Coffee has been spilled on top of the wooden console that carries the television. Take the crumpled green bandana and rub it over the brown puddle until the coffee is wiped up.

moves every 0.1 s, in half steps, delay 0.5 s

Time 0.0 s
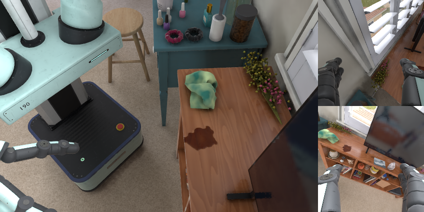C556 R454613284585552497518466408152t500408677i515590678m485590678e347515330 L578580419565556448430519432152t500592677i515409678m485409678e456512488

hold
R509502513t500504500i500497500m500497500
R522508533504502502500t500507500i500493500m500493500
R540516557506502505500t500510500i500490500m500490500
R554520575505504507500t500510500i500490500m500490500
R557522581505504507500t500509500i500490500m500490500
R554520578507504507500t500507500i500491500m500491500
R550520574507504507500t500506499i500497499m500497499
R548518570505504507500t500502500i500501500m500501500
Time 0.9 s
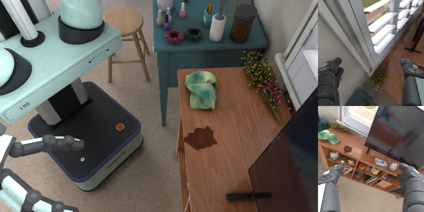C556 R457614289585553497517468407148t500414677i515585679m485585679e348515331 L578580419565556448430519432152t500592677i515409678m485409678e456512488

R547518568505502507500t500503502i500494501m500494501
R545520567505502507500t500497500i500498500m500498500
R547520568505504507500t500501499
R548520570506504505500t500508500i500496500m500496500
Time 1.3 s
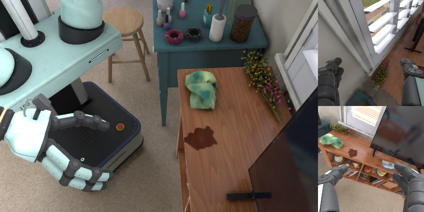C556 R469618305582557498516473405125t500425677i515572679m485572679e354515330 L578580419565556449430519432152t500592677i515409678m485409678e456512488

R550520570506504505500t500501499i500501499m500501499
R550524570505504507500t500499500
R552526574507504507500t500497499
R557528583507504507500i500501500m500501500
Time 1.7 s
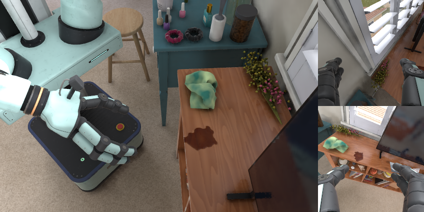C556 R479623319579561499516478404120t500426678i515570679m485570679e364515331 L578580419565556449430519432152t500592677i515409678m485409678e456512488

R561530585507504507500e584508560
R559532585507504507500e583512570
R559534585507504507500e579514581
R559534585507504507500e576518591
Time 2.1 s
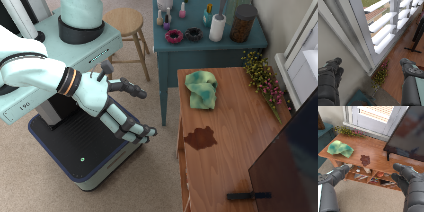C556 R490628334576564499514483402119t500428677i515570678m485570678e379514337 L578580419565556449430519432152t500592677i515409678m485409678e456512488

R561534587507504507500
R561536587505504509500
R559536585507506509500
R559534583507504507500e553538582
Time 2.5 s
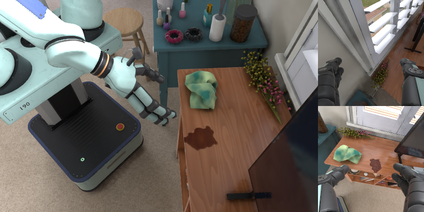C556 R503634351573568501512489401120t500428676i515571678m485571678e396516349 L578580419565556449430519432152t500592677i515409678m485409678e456512488

R552530574506504505500e546536572
R540524559504502504500e535530550
R526516539504502502500e523520531
R512508517e511512513
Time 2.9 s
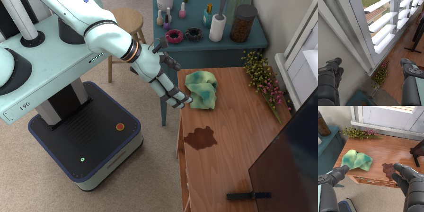C556 R516642369569573502509495401120t500428676i515571678m485571678e412521367 L578580419565556449430519432152t500592677i515409678m485409678e456512488

Re502502504
hold
hold
R512520503t500502500i500499500m500499500
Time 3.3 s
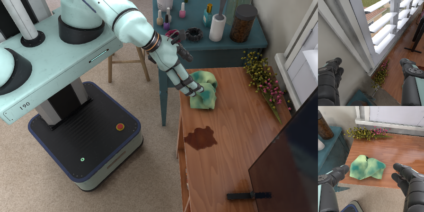C556 R527648383566575504507499400120t500428676i515571678m485571678e422528381 L578580419565556448430519432152t500592677i515409678m485409678e456512488

R525542507t500505500i500495500m500495500e536536520
R537562510500498500500t500505500e549552530
R539566512i500494500m500494500e551558534
R531560508t500502500i500496500m500496500e543554533
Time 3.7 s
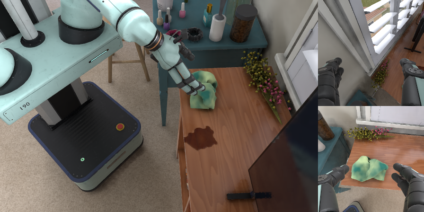C556 R527649385566575504506500400120t500428676i515571678m485571678e423529383 L578580419565556448430519432152t500592677i515409678m485409678e456512488

R522550504e531544530
R516542502t500502500e524538523
R512536501500500500500t500504501i500494501m500494501e520532516
R508520501t500513501i500487501m500487501e511518509
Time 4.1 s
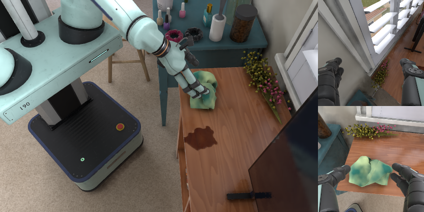C556 R533658386565576504507500400111t500433676i515567678m485567678e430536386 L578580419565556449430519432152t500592677i515409678m485409678e456512488

Rt500518500i500483500m500483500e504506504
Rt500512500i500489500m500489500
Rm500494499
Ri500498500m500497500
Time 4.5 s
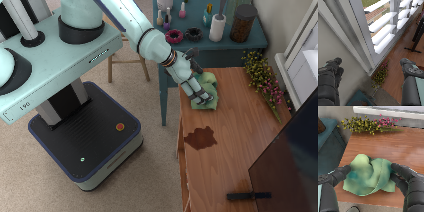C556 R538669387565575505507500400106t500434676i515564678m485564678e437546391 L578580419565556448430519432152t500592677i515409678m485409678e456512488

Rt500502500m500498500
Rt500520500i500486501m500486501
Ri500485500m500485500
Rt500519500i500485500m500485500
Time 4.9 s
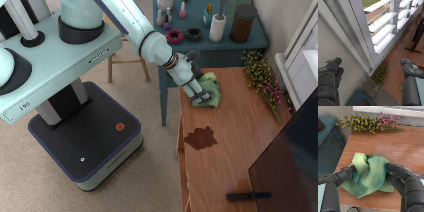C556 R538670387565575505507500400076t500450677i515548678m485549678e439548392 L578580419565556448430519432152t500592677i515409678m485409678e456512488

Rt500519499i500484499m500485499
Rt500519498i500485499m500485499
Rt500519497i500485498m500486498
Rt500515496i500485497m500485497
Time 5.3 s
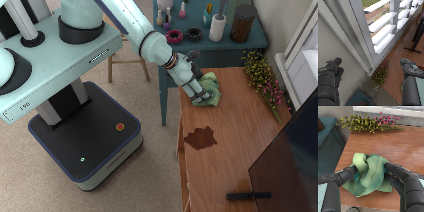C556 R538670387565575505507500400059t500460678i515542679m485541679e439548392 L578580419565556448430519432152t500592677i515409678m485409678e456512488

Rt500510497i500485496m500485497
Ri500485496m500485497
Ri500486496m500486496
hold
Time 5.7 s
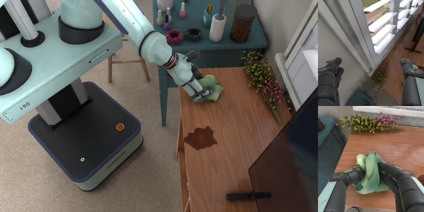C556 R538670387565575505507500400019t500482677i515524678m485524678e439548392 L578580419565556448430519432152t500592677i515409678m485409678e456512488

R500502500
hold
hold
R498482496
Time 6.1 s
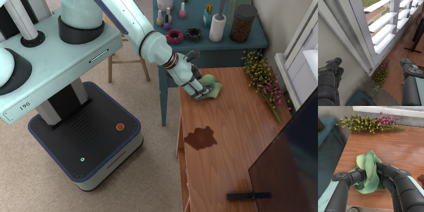C556 R538670387565575505507500400006t500487676i515515677m485516678e439548392 L578580419565556448430519432152t500592677i515409678m485409678e456512488

R495462489
R489450475500504500500
R479452457500510500500
R471464438500518500500
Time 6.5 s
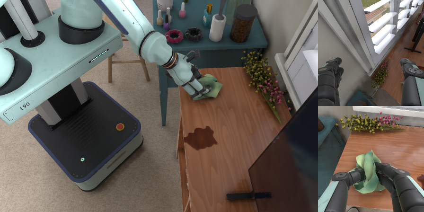C556 R538670387565575505507500400005t500486676i515514678m485515678e439548392 L578580419565556448430519432152t500592677i515409678m485409678e456512488

R466480426500524500500
R465490422500526500500e483488524
R466492428500524500500e487494529
R472494443500520500500e491496523
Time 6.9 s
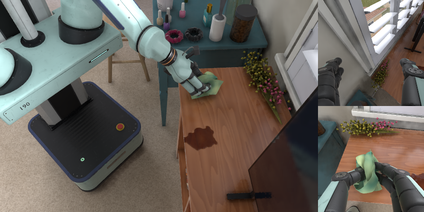C556 R537663383566575503505500400005t500486676i515514677m485514677e436543389 L578580419565556448430519432152t500592677i515409678m485409678e456512488

R482496460500514502500e494498513
R490498479500508502500e497500508
Re498500504
hold
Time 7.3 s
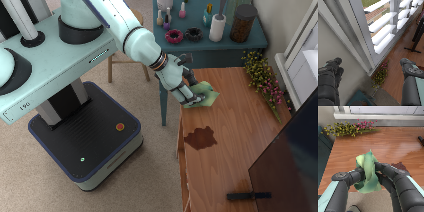C556 R529659368565575493489500401005t500486676i515514677m485514677e431538390 L578580419565556448429519432152t500592677i515409678m485409678e456512488

R500500500498500500500
hold
hold
R497516492
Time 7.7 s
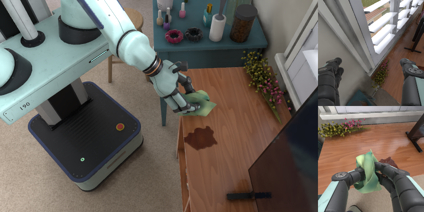C556 R526658361564576488481501402005t500486676i515513677m485514677e429537393 L578580419565556448429519432152t500592677i515409678m485409678e456512488

R492532483e518520502
R489546477e526530501
R487550472
R489546477
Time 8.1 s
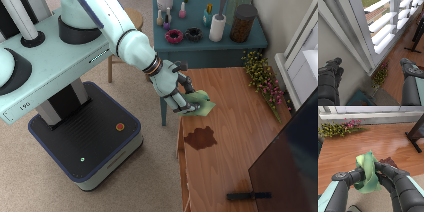C556 R526658361564576487481500402005t500486676i515513677m485514677e429537394 L578580419565556448430519432152t500592677i515409678m485409678e456512488

R492534479
R496518465
R500508448
R502502430
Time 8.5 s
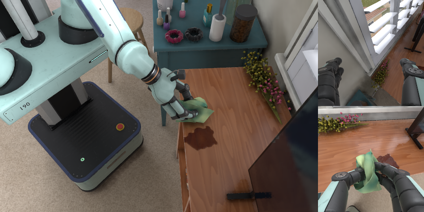C556 R524665357564576487480500402005t500486676i515513677m485514677e432541394 L578580419565556448430519432152t500592677i515409678m485409678e456512488

R503502416
R504502410
R504502412
R511500423e505502420
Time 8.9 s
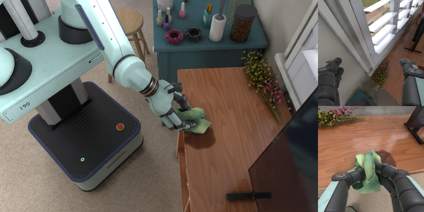C556 R522671351564576487480500402005t500486676i515514678m485513677e437546393 L578580419565556448430519432152t500592677i515409678m485409678e456512488

R517500440
R520502486
R516502534
R510500572
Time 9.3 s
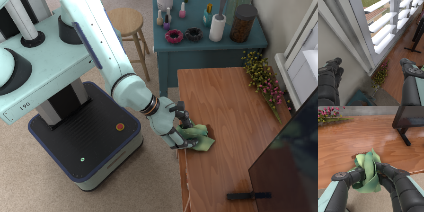C556 R523671334564576487481500402005t500486677i515514678m485513677e439546379 L578580419565556448430519432152t500592677i515409678m485409678e456512488

R500502587
R496502590
R498502590
R507502581
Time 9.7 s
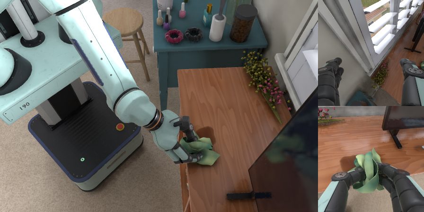C556 R526671326564576487480500402005t500486677i515513678m485513677e440547367 L578580418565556448429519432152t500592677i515409678m485409678e456512488

R517502562
R524502517e505506494
R525502471
R520502434
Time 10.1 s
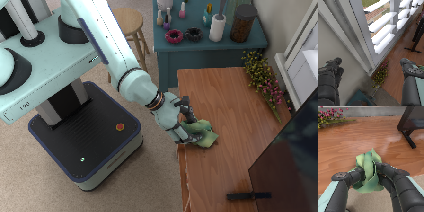C556 R527671341564576487480500402005t500486677i515513677m485513677e440547382 L578580419565556448430519432152t500592677i515409678m485409678e456512488

R509502417
R504500412
R506500412
R513500423
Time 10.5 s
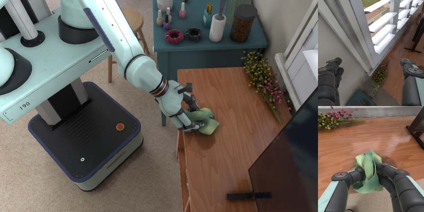C556 R530671351564576487480499402005t500486677i515513677m485513677e439548391 L578580419565556448430519432152t500592677i515409678m485409678e456512488

R522500444
R525500489
R522500535
R514500572e506502557
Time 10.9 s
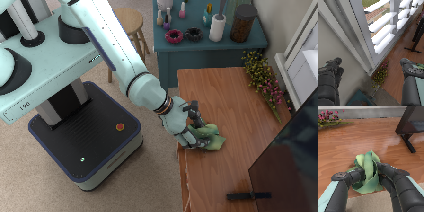C556 R532671335564576487480500402005t500485677i515513677m485513677e441548375 L578580419565556448430519432152t500592677i515409678m485409678e456512488

R504502587
R498502590
R496500588
R507502581
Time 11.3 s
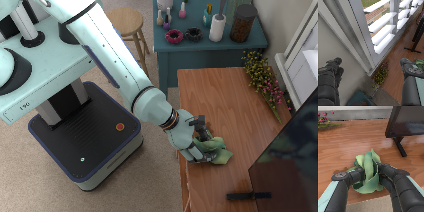C556 R536671326564576487480500402004t500486677i515513677m485513677e441550362 L578580418565556448429519432152t500592677i515409678m485409678e456512488

R517502560
R525502513
R524502466 L500500498
R518502432
